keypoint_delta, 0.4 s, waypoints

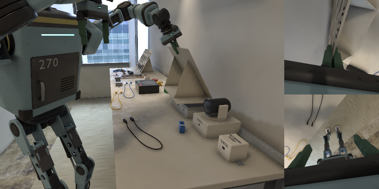R -165 12 661, 0 100 0, -42 0 -91, 110. L 204 83 1031, 50 86 9, -86 50 -8, 3. Base. Camera 417, 0 31 95, 100 1 0

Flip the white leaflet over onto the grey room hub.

R500500500500501500500501500 L534514487501498508493502509 B500500500
